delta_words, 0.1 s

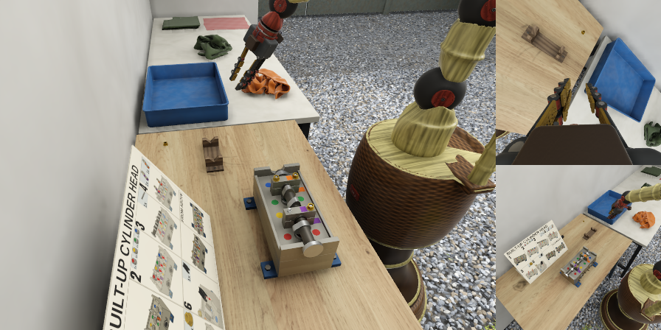R -26 434 994, -46 88 14, -63 -42 65, 33. Base. Camera 659, 1 63 78, 100 -1 0

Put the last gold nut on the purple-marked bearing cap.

R right 1 tipaway 0 B501500501
